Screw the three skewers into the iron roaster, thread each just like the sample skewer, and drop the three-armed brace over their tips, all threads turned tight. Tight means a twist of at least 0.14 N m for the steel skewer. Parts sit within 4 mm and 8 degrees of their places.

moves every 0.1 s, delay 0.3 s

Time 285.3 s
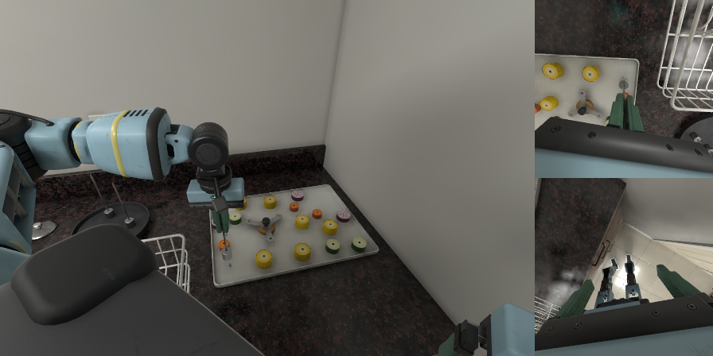C534 R567584266503600505582500443110e592477213 L476599351501600500401501489004e403540328 E535534

L456497520500481500500
L455498517500482501500
L455498514500482501500
L454498511500481501500
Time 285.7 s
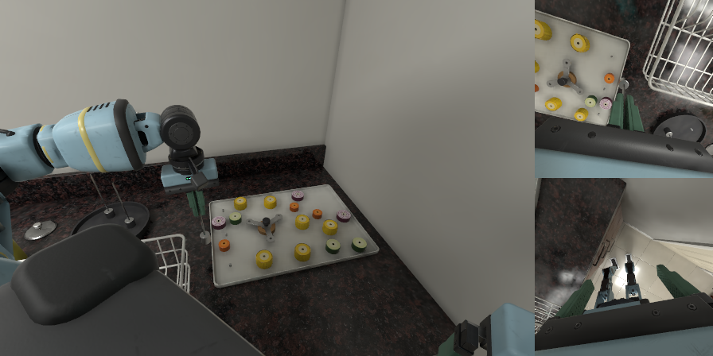C534 R567584266503600505582500443110e592477212 L457597361501600500408501461004e392546320 E535534

L452499510500481500500e484517477
L451499508500481500500e486518477
L451499507500481501500e487517479
L452498505501481501500e489514480
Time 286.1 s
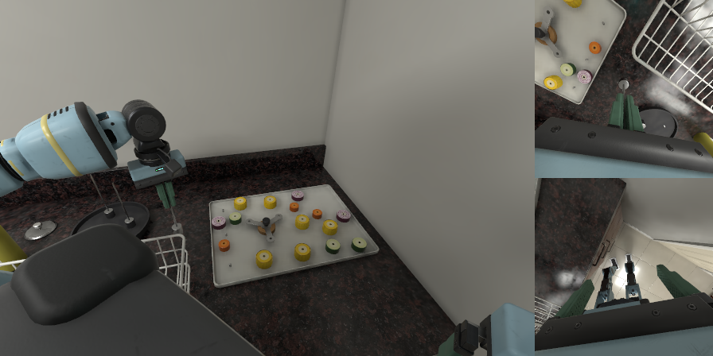C534 R566584265503600505582500443110e592477212 L436596365501600500422501437004e384552310 E535534

L451500504500481500500e491514481
L450500504500482500500
L450501503500481501500
L451500503500481501500e493500486
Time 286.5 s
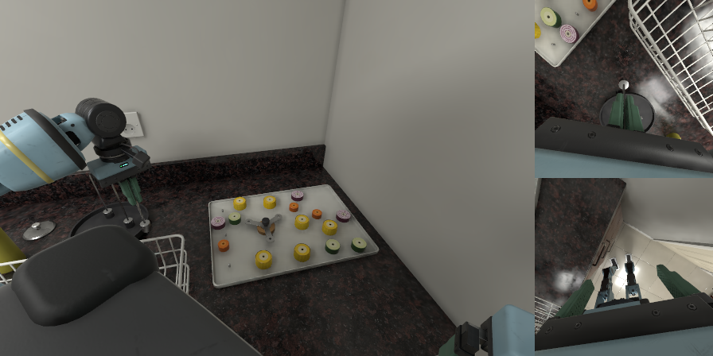C534 R566583265503600505582500443110e592477212 L417596367501600500441501419004e380560301 E535534

L450500503500481500500e494494489
L450499504500482500500e495494491
L451501504500482501500e498499495
L458506503501484501500
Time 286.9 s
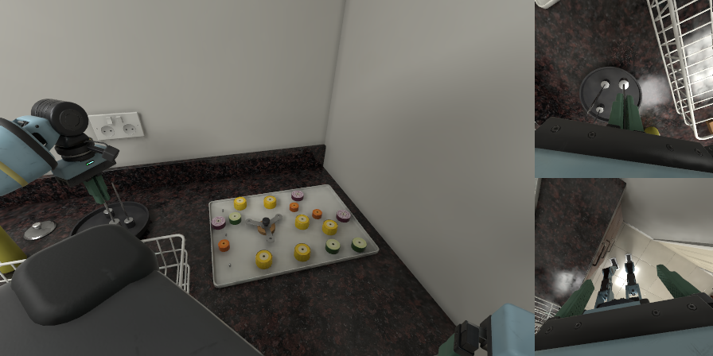C534 R567584266503600505582500443110e592477212 L395596369501600500466501406004e377560295 E535534

L467514502500487501500
L481517502500493500500
L494516502500497500500
L500510500
